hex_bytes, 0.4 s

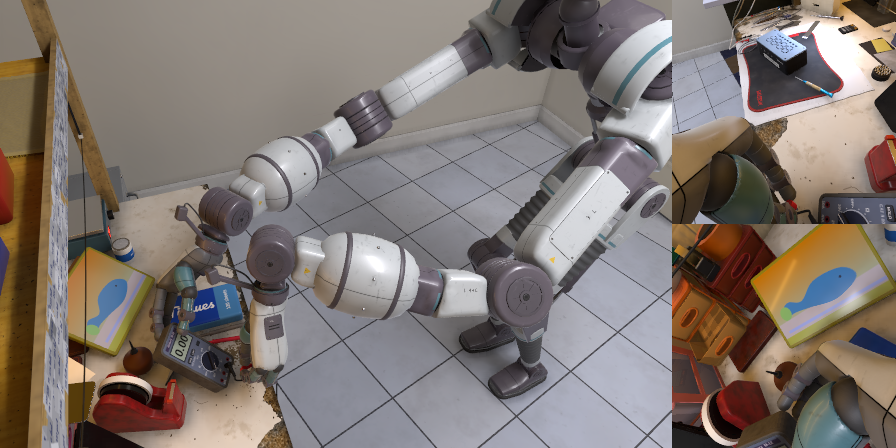R -317 832 622, 2 39 -92, -74 63 25, 49, tips 22 23 153, 30 92 154, 6 93 154. L -169 872 567, -40 90 18, -40 -35 84, 3, tips 21 -47 153, 30 -71 155, 5 -69 155. Camera 945, 0 67 74, 100 0 0

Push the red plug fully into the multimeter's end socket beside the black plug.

7FB7FC7FD800800800AFF8028318007FF7BC8008017BF8007B78B883873A958544FFF800800800800800800800800800
